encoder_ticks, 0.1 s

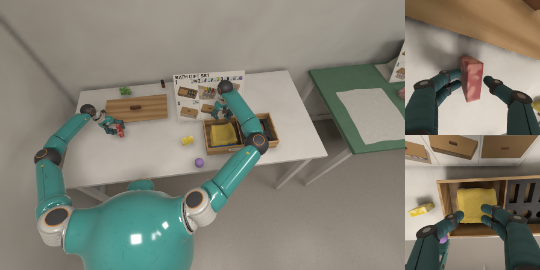R joints 80 74 -60 76 -87 94 -70, 529 -412 174, 1 1 -100, 0 -100 -1, 30, tips 0 -24 145, 12 23 147, -12 23 147. L joints 79 47 -68 57 -79 71 -56, 613 205 45, 7 -33 -94, 20 -92 33, 40, tips 0 29 145, 12 -28 146, -12 -28 147. Torso joints 476. Base. Camera -107 -244 1101, 50 -5 -86, -12 -99 -2
2957,2889,1361,2913,1054,3113,1254,30,0,-24,145,12,23,147,-12,23,147,2946,2585,1272,2699,1146,2851,1409,40,0,29,145,12,-28,146,-12,-28,147,476,0,0,2048

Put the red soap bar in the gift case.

2957,2889,1361,2913,1054,3113,1254,30,0,-24,145,12,23,146,-12,23,147,2946,2585,1272,2699,1146,2851,1409,32,0,24,145,12,-23,146,-12,-23,147,476,0,0,2048
